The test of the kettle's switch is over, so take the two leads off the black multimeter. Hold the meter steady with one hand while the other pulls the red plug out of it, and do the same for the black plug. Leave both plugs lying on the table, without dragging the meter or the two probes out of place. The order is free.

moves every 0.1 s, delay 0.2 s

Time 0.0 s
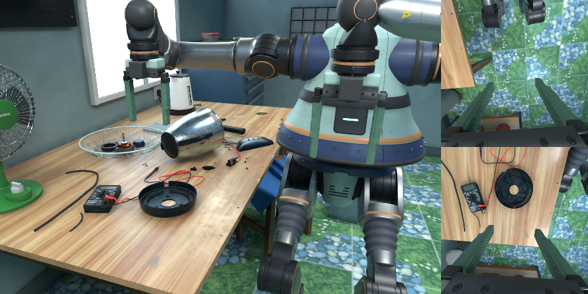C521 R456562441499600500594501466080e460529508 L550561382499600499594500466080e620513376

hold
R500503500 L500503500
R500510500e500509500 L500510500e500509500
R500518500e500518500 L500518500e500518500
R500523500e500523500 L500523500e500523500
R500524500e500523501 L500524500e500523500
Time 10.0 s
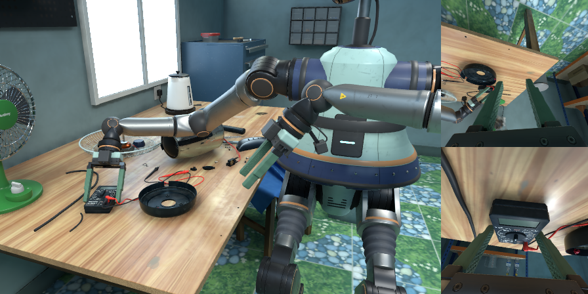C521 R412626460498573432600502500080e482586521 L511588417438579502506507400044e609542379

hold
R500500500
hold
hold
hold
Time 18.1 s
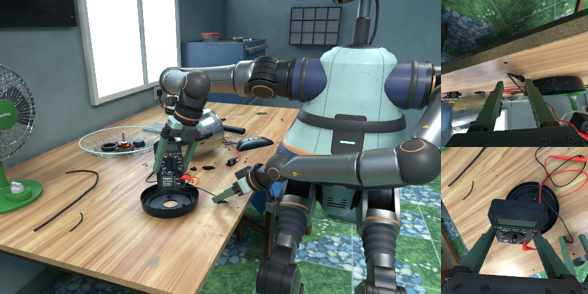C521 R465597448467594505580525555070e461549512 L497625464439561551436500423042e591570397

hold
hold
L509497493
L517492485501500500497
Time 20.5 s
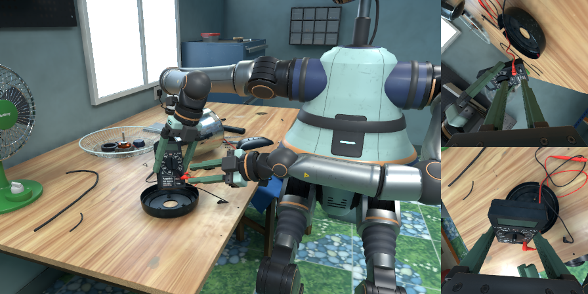C521 R465597448467594505580525555070e461549512 L477596440412529538493571430019e599580397

L493508508
L494506507
L496503504
hold
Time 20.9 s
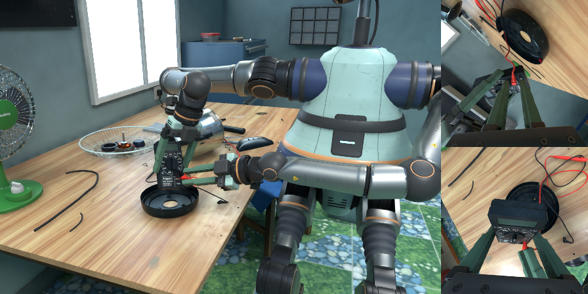C521 R465597448467594505580525555070e461549512 L474600443412529538493571430019e595581400

hold
L500501500500500499480
hold
L500499500500500500500
L500500499
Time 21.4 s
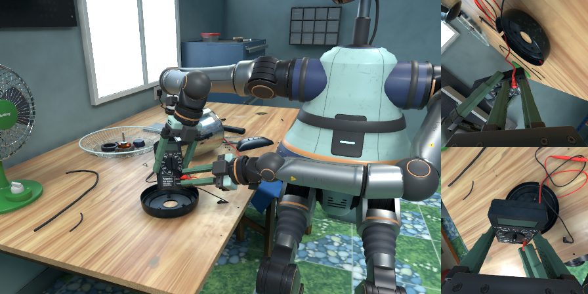C521 R465597448467594505580525555070e461549512 L473600444412529538494571430012e595580401

L501499499
L503498497e502496495
L505495494e504496492
L506493492
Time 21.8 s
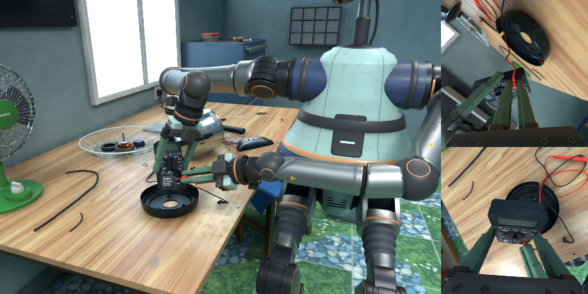C521 R465597448467594505580525555070e461549512 L474600444412530538494571430008e595580400

L508492490
L510490487
L509492491
L505494496
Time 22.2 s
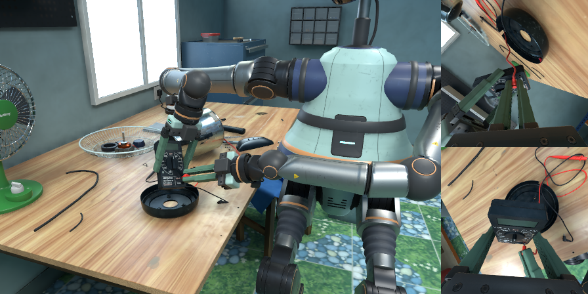C521 R465597448467594505580525555070e461549512 L477597440412529538494571430008e598579397

L502498499
hold
hold
hold
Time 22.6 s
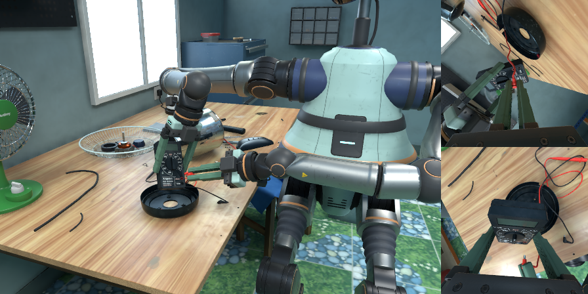C521 R465597448467594505580525555070e461549512 L478595439412529538494571430008e599579395

L502504501495502500500
L505508501488504500500
L509512502481506499500
L511514503477507499500
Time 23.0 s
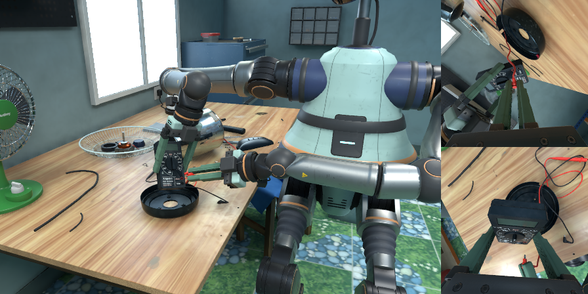C521 R465597448467594505580525555070e461549512 L479597439413531538492567426008e599577394

L511515503474508499500
L511516502473508499500
L512516502473509499500
L511518502474508498500
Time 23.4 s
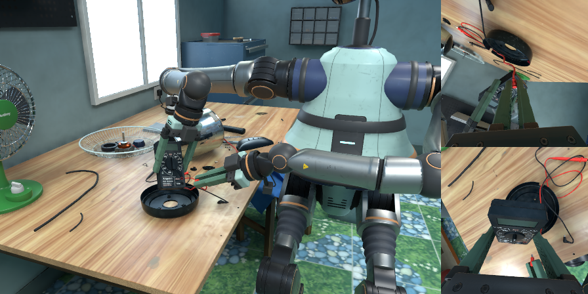C521 R465597448467594505580525555070e461549512 L484604440418547532483533407008e598573392

L507524502479506499500
L502530503485505499500e494502507
L499531501492503499500e495506508
L497527502e496510509
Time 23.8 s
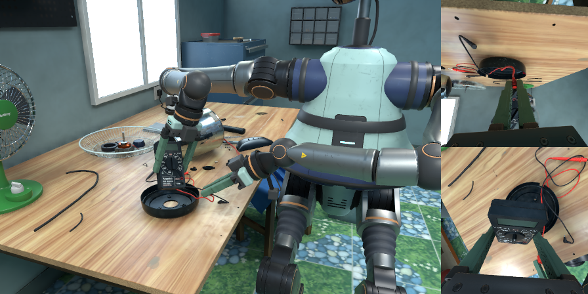C521 R465597448467594505580525555070e461549512 L487612441421557524474504403008e596571393

L497520502e499511507
L499513500500500501533e500507504
L500506500
hold
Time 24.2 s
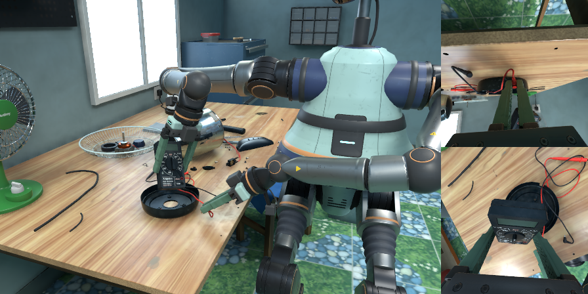C521 R465597448467594505580525555070e461549512 L486623442422559522472500404009e595574396

hold
hold
hold
hold
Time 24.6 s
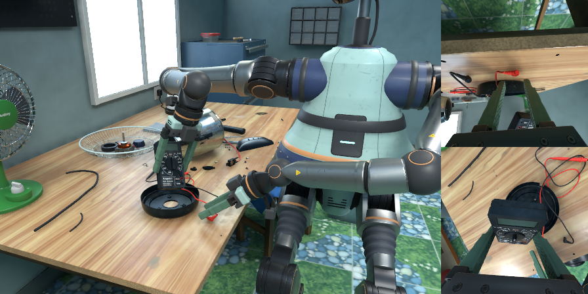C521 R465597448467594505580525555070e461549512 L486624442422558522472500404041e595575396

hold
hold
R491504502496502498500 L507492498
R480508505490504495500 L514485496500500500505
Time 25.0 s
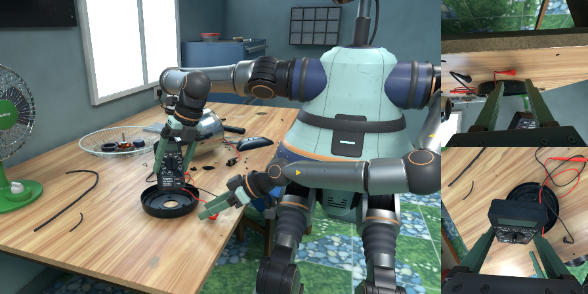C521 R465597448467594505580525555070e461549512 L486624442422558522472500404041e595575396

R468512508484507491500e530542539 L516481494
R460515510481510489500 L515479495500500500517
R455517512479511489500 L512479497
R454516511477511489500 L508479498500500499515
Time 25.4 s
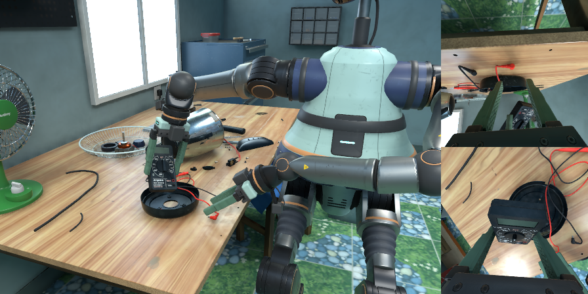C521 R454601450477597491586525544070e473565526 L492617440422558522472499404051e600572390

R454516511477512488500 L506480498
R453515511477512488500 L505480499501500500513
R453514511478511489500 L505482498
R454514510478511489500 L504485498500500500500
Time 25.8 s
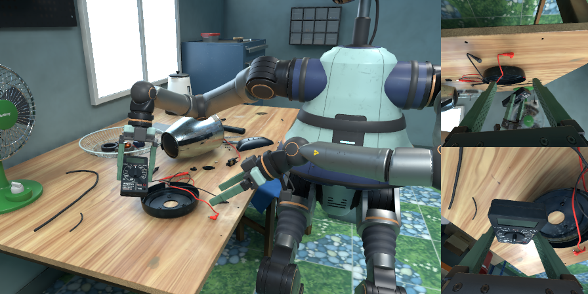C521 R434609455491592461596518520070e483578530 L495608439422559522473500404074e602567387

R458517509480510490500 L502491499
R465521508484508492500
R479523504491505495500
R493523500
